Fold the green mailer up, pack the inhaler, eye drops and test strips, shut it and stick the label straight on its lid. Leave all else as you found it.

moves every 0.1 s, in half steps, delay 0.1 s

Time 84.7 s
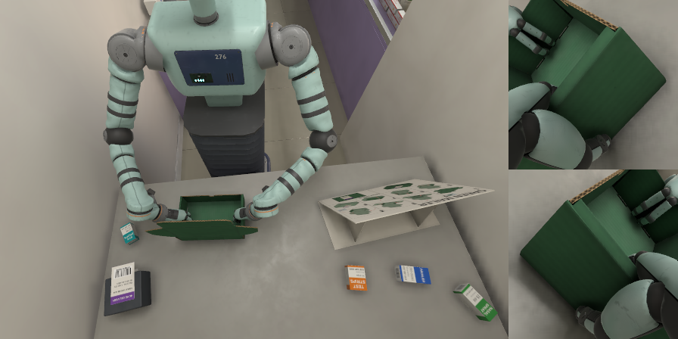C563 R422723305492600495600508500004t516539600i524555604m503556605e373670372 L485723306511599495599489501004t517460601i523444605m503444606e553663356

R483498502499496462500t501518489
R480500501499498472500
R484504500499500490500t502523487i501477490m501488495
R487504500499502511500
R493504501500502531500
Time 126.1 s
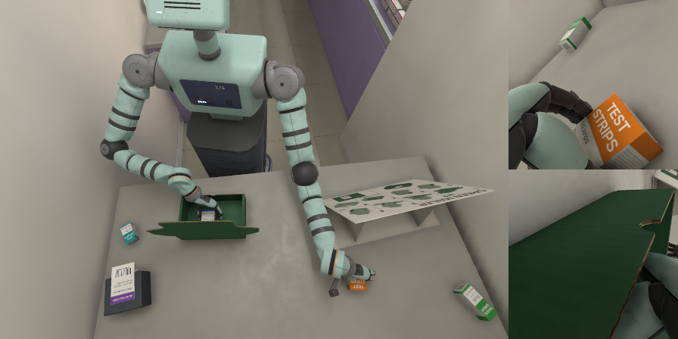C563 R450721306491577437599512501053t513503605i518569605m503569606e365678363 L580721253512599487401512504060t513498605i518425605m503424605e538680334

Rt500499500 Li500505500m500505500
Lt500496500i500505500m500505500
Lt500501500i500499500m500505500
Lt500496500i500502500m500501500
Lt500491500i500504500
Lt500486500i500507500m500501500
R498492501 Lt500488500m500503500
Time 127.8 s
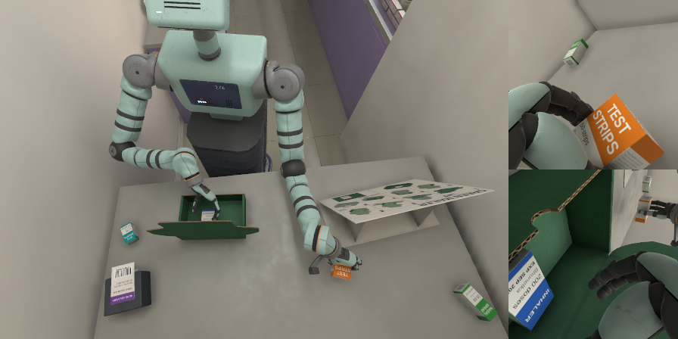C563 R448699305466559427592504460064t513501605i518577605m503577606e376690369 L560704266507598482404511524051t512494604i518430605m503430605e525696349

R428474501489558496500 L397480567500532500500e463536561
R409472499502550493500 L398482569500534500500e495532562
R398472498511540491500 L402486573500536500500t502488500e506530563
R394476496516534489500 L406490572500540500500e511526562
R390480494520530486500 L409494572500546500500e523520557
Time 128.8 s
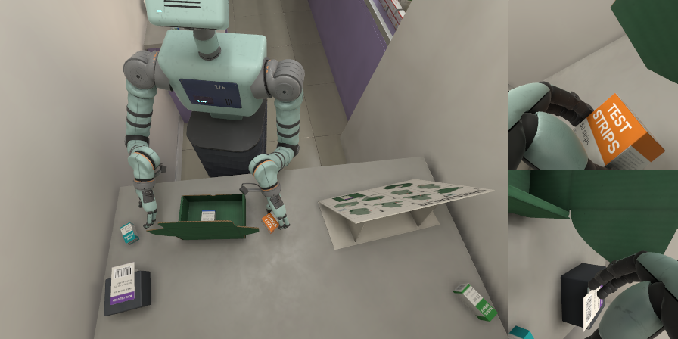C563 R397692302446579472549503413064t513501605i518577605m503577606e372695382 L510699300495598480445514583051t514494605i518430605m503430605e529707376

R405532468514506464500 L385484522503544500500
R420540471513504466500 L384482515502542499500
R442546478511504472500 L386482508502538499500t500488499e453490464
R467538489506502482500 L399492505503536500500e470488462
R489516496 L422510504503532500500e507486459
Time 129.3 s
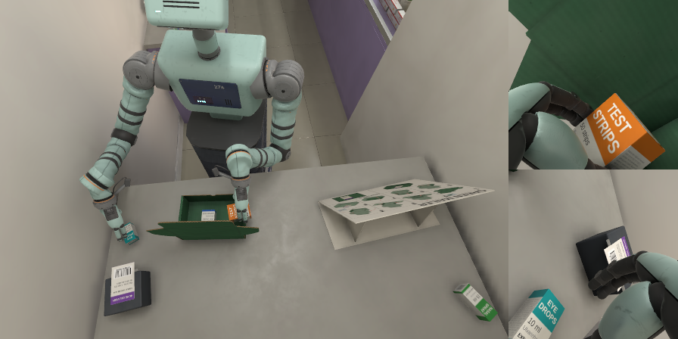C563 R374703294473595487545501411064t513501605i518577605m503577606e363691385 L479695306491598485482513598051t514494605i518430605m503430605e519706371

R501500502 L451516505501522502500e527488464
L483510502e520494480
L498502501e508498493
hold
hold
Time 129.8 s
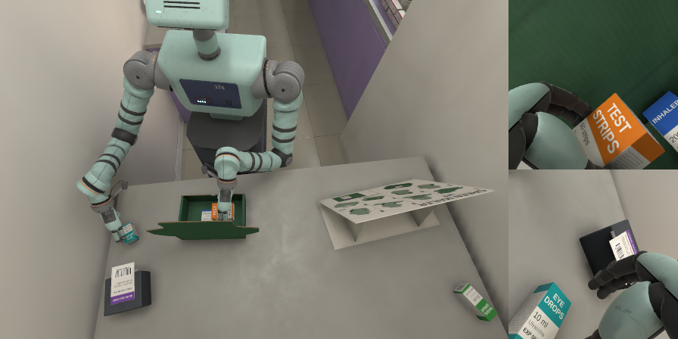C563 R372706294475596488545500411064t513501605i518577605m503577606e362691385 L467698306488599488498512599051t513494605i518430605m503430605e522704365

hold
hold
R504496502 L503498500
hold
hold
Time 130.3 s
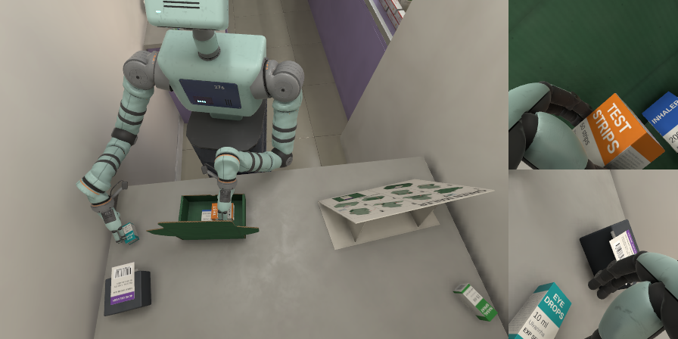C563 R373706294475596488545500411064t513501605i518577605m503577606e363691385 L467698306488599488498512599051t513494605i518430605m503430605e522704364

Lt499488500
hold
Rt500497500i500503500m500504500 L504500502
R503498500500496500500t500492500i500509500m500509500 L507512502500502500500e530496492
R501502502500492500500t500489499i500511499m500512500 L510528502499504498500e550494491
R501506502500492500500 L510552502e557496499
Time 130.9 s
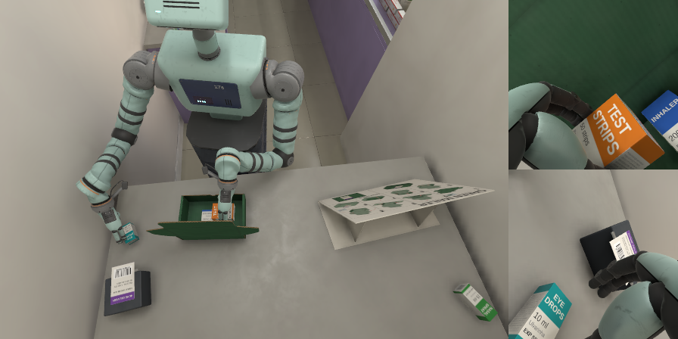C563 R373706294476596487547500412075t513496605i518584606m503583606e362691386 L468700306488599488499512599051t512494605i518430605m503430605e527703364

R501510502500492500500i500503499 L507570502
R501514502500494500500 L504568502
R500520503 L501556502
R500540503500498500500 L501540502
R501556502e522520513 L501526502
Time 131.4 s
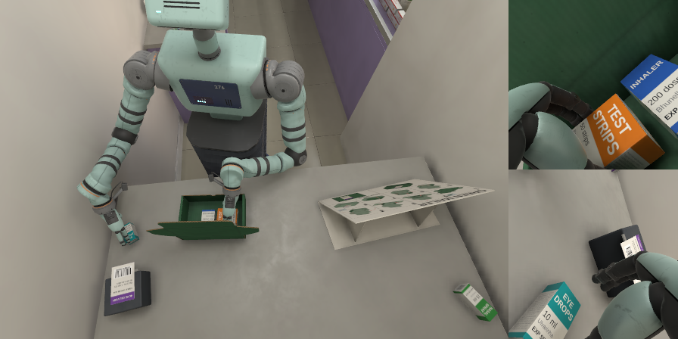C563 R372710294476596486551500414081t513490603i518587605m503589606e363692387 L469716306489599488500512599051t512494605i518430605m503430605e536703365

R501548502 L501512502
R503530503
R503514503 Lt501488499i499507500
hold
hold
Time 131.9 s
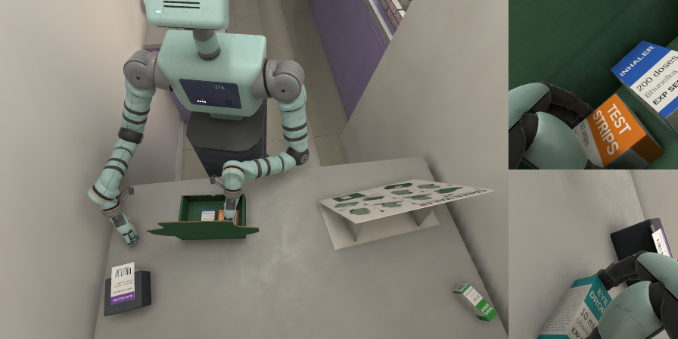C563 R373721294477596486552500414081t513490603i518587605m503589606e366695389 L469720306489599488500512599051t512494605i518430605m503430605e538703366

L501498502
Rt500507501i500498500m500497499 Lt501491500i500505500m501503500
Rt500509501i500495500m500495499 Lt500497500i500502500m500501500
Ri500496500m500495500 Lt500501500i500499500m500499500
Rt500501500i500503499m500494500 Lt500501500i500499500m500499500
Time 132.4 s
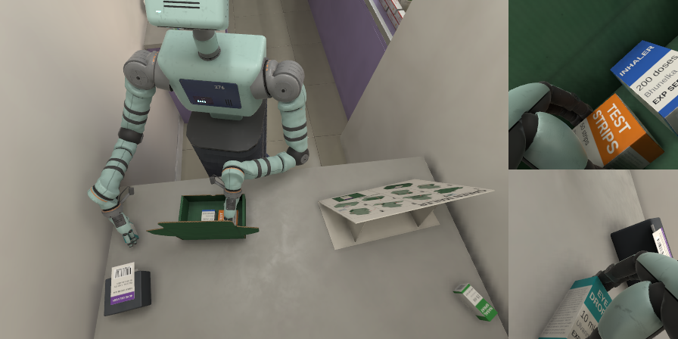C563 R373721294477596486552500414078t513494604i518584606m503587605e366695389 L469721306489599488500512599052t513494605i517430605m503429605e538703366

Rm500494501 Lt500502500i500498500m500498500
Rm500495500 Lt500502500i500498500m500497500
Ri500503499m500495500 Lt500506500i500493500m500494500
Rm500495500 Lt500506500i500492500m500493500
Rm500495500 Lt500504500
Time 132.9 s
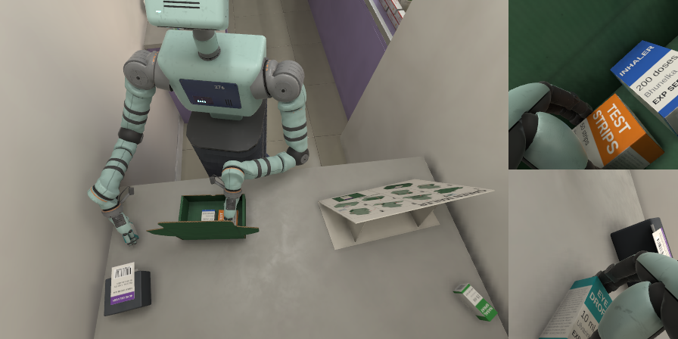C563 R373721294477596486552500414075t513495604i518585606m503579605e366695389 L469721306489599488500512599059t513498605i517426605m503425605e538703366

Rt500506501i500501500m500499500
Rt500511502i500497501m500499500
R501496502t500515502i500495502m500498500
Rm500495500 L501496502
Rt499510501m500493500 L501490502
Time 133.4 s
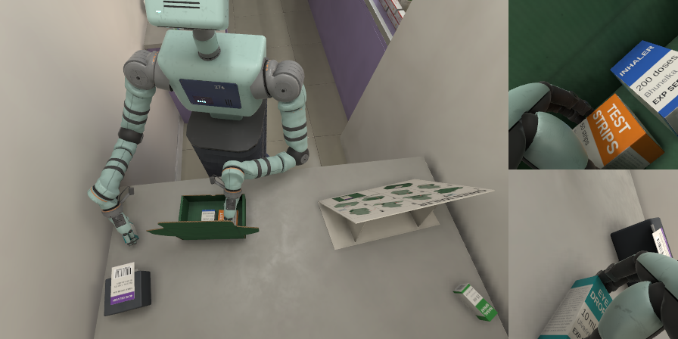C563 R373721294477596486552500414071t513498605i518584606m503579605e366695389 L469720306489599488500512599069t512502605i517420605m503420605e538703366

R501492502 L500480503e498498491
R501484502 L500466503
R504472502500502500500 L503450500
R522446507500508500500 L508424501500502500500
R546426516501514502500 L520410502499504498500e475498490
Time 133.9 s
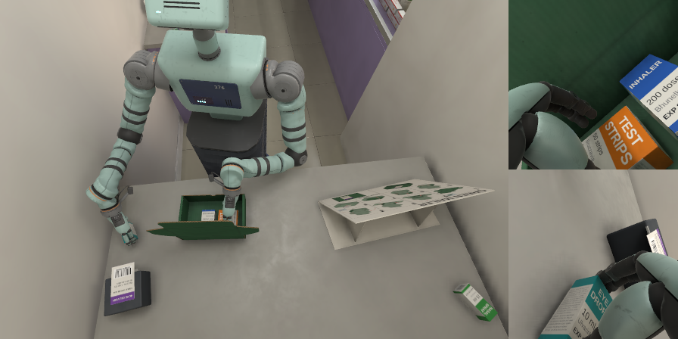C563 R373718294477596486551500414070t513499605i518583606m503579605e365695389 L469713306488599488500512599069t513502605i517420605m503420605e536703365

R580438529500520503500 L559432502496510498500e530492495
R606458538500526503500 L598466503496518498500e596482510
R619468543500530503500 L617492505499522498500e636468526
R617468545498530501500 L616502503502524499500
R616468537496530498500 L606492491500524497500
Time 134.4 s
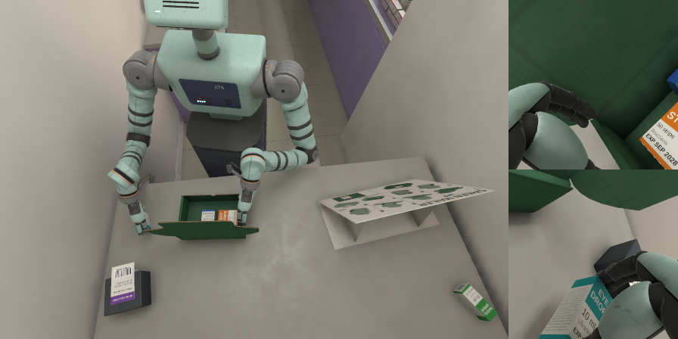C563 R398704303472596492529500404070t513499605i518583606m503579605e381701385 L490700306488599488515514598069t513502605i517420605m503420605e558696369

R617464526497528497500e587508463 L590474476496522493500
R618466509500526497500e570486440 L571464469491518487500
R612474496502522499500e582482443 L553464470488514486500
R594490493503518497500e582486464 L528476481
R571504494503514497500 L509490495497502497500
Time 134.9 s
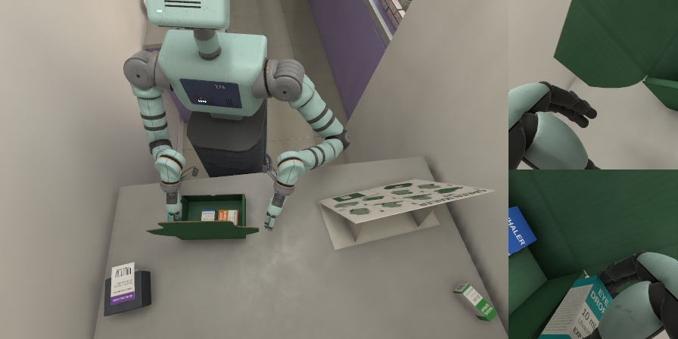C563 R427697307472596497507499400070t513499605i518583606m503579605e400700375 L510694300493599485533517593069t513502605i517420605m503420605e575684371

R536506499502508499500 L500496503499500498500
R508500501
R498498501499500498500 L495496504
hold
hold
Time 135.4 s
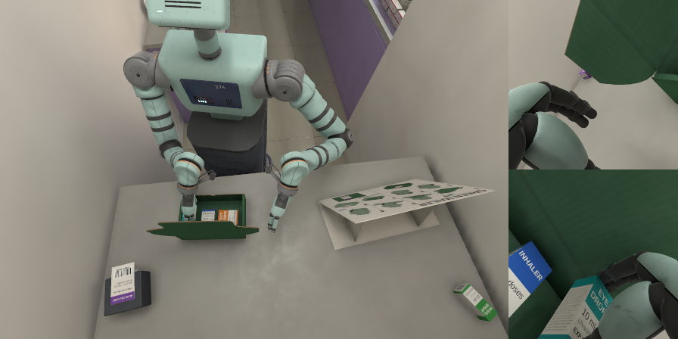C563 R437698306472596500500500400070t513499605i518583606m503579605e409699373 L512693299494598484534517592069t513502605i517420605m503420605e575683370

hold
R495498504
L497498503
hold
L497496503
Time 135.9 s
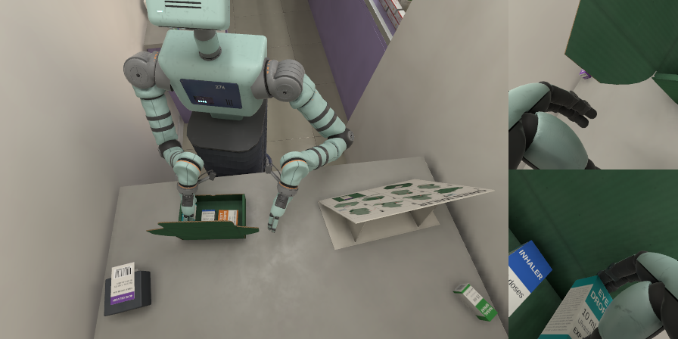C563 R437698306473596500500500400070t513499605i518583606m503579605e408699373 L512693299494598484534517592069t513502605i517420605m503420605e575684370

hold
hold
R489512499 Lt500495500i500505500m500506500
R485530497 Lt500489500i500511500m500511500
R489552499 Lt500489500i500512500m500512500
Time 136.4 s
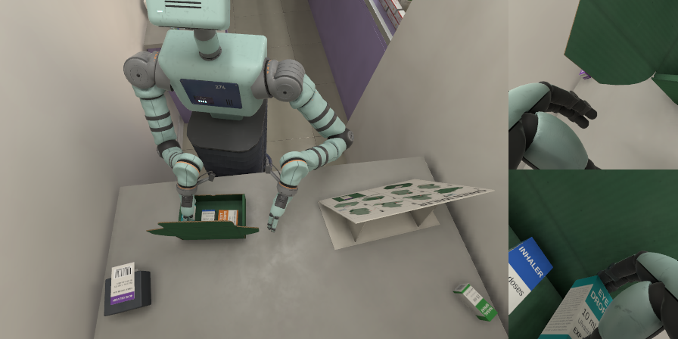C563 R435700305472596500500500400070t513499605i518583606m503579605e407699373 L512693299494598484534517592064t513500605i517422605m503423605e575684370

R494570502500498500500 Lt500489500i500511500m500512500
R497568503e454502508 Lt500490500i500510500m500507500
R498556501e464498504 Lt500491500i500505500m500505500
R498542501e480498504 Lt500497500i500505500m500504500
R500528503e487500503 Lt500497500
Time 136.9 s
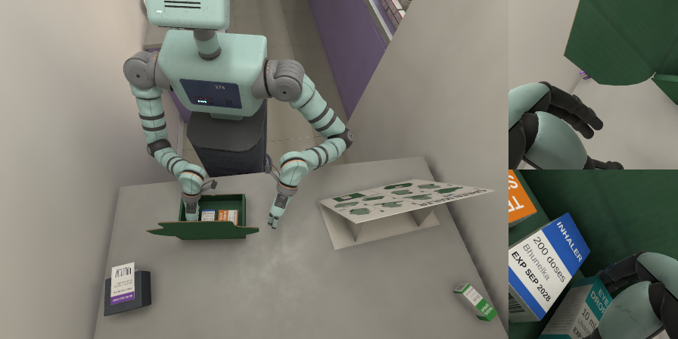C563 R434718305472596500501500400070t513499605i518583606m503579605e396700376 L512693299494598484534517592035t513484605i517437605m503437605e575684370

R498512504 Lt500498499i500504499
Lt500498500i501501500
R498496501
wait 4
L497496503
hold
hold
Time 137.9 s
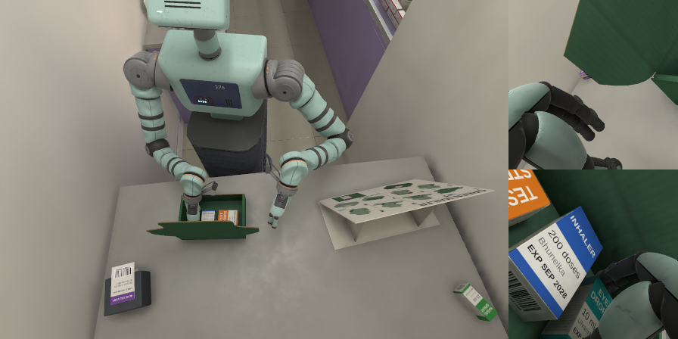C563 R435720305472596500501500400070t513499605i518583606m503579605e394700377 L511693299494598484534517592030t513482605i518440605m503439605e575684370

hold
Rt500504500i500499500m500497500
Rt501500500i500499500m500499500
Rt500499500i500501500m500501500
Rt500499501i500502500m500502500
Rt499499500i500503499m500503500
Rt500498500m500503500
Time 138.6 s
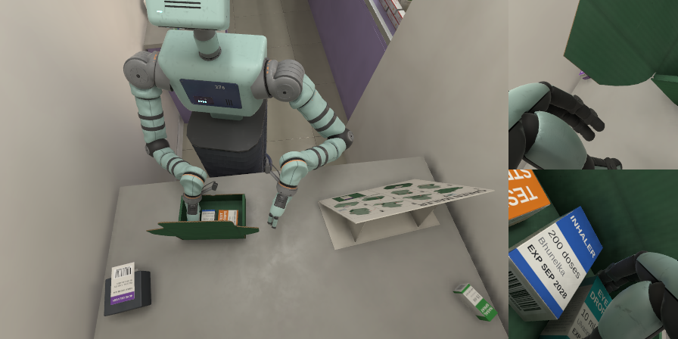C563 R435720305472596500501500400075t513496605i518585606m503581605e394700377 L511693299494598484534517592030t513482605i518440605m503439605e575684370

Rt500496499i500503499m500507500
Rt500496499i500505499
Rt500497499i500506498
Ri500503499
R498494501t500499500
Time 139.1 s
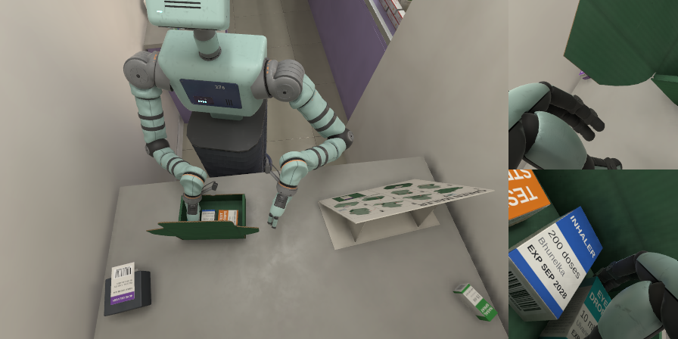C563 R435720305472596500501500400081t513491604i518589604m503588605e394700377 L511693299494598484534517592030t513482605i518440605m503439605e575684370

R498486501i500498501e498494491
R500472503e494490484
R500458503e495488478
R498444501t500501500e501484473
R498426501e518486474
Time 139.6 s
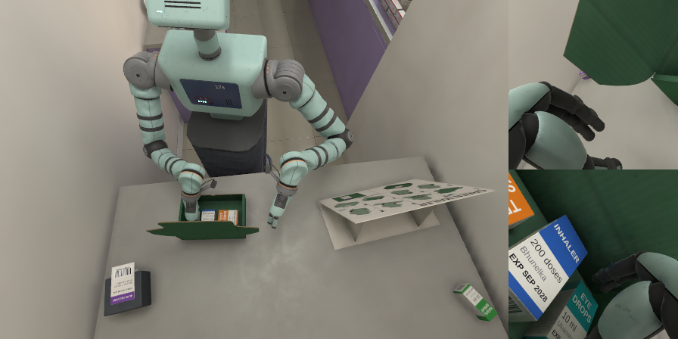C563 R435714305472596500501500400081t513490603i518588605m503588605e393699374 L511693299494598484534517592030t513482605i518440605m503439605e575684370

R498416501e538492480
R500412503e554494483
R498432504e546496487
R497468503
R498492501
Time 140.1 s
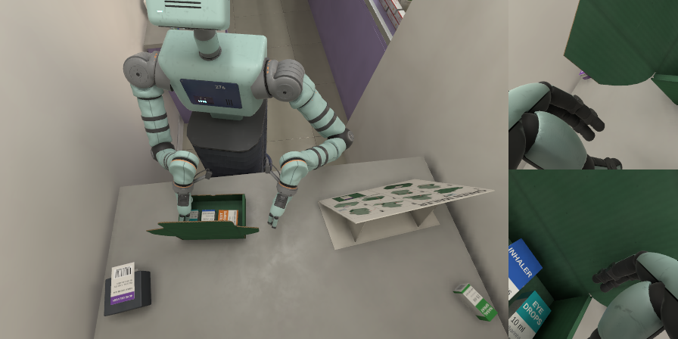C563 R435694305473596500501500400081t513491603i518588605m503588605e403697369 L512693299494598484534517592030t513482605i518440605m503439605e575684370

hold
hold
R492500512509466498500t500509501i500495501m500495500e452492496 L483462499500496513500
R484502524517430498500t500515501i500489501m500489500e399480489 L468426493502492524500
R474504531520418496500t500515501i500488500m500488500 L457412487505492530500
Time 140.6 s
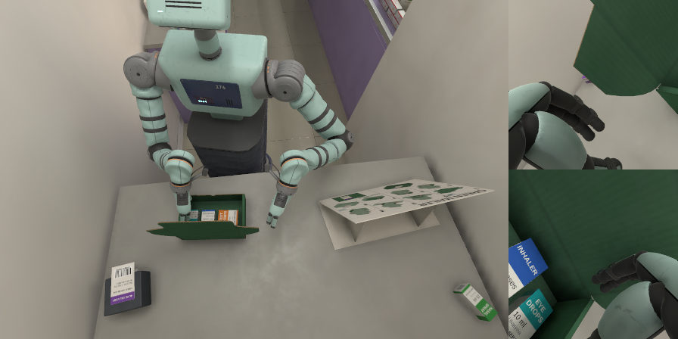C563 R434695307473596499519504402078t513495604i518585606m503586605e400696368 L509688299488598484531519593030t513482605i518440605m503439605e575683368

R468506533519416492500t500512500i500490500m500488500 L456408482506490532500
R468502530515416484500t500512500i500490500m500488500e427492526 L459410477507488533500
R467500526512418480500t500512500i500489500m500488500e445496528 L463416472508486538500
R472500516509416479500t500506500i500490500m500488500e463494516 L457420471510486539500
R482502507507414481500t500504500i500496500m500495500e479488497 L447424475510486536500
